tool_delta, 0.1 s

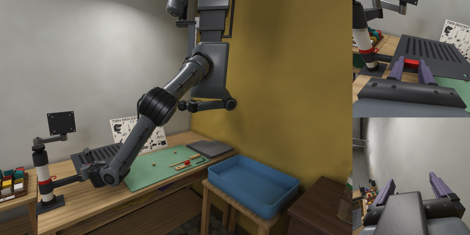R -136 182 1350, -91 -39 11, 14 -6 99, 94. L -388 441 738, -57 28 77, 80 -3 60, 39. Base. Camera 1394, 1 26 97, 100 -2 0

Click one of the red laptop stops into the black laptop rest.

R500500500 L495500501500499500461 B500500500
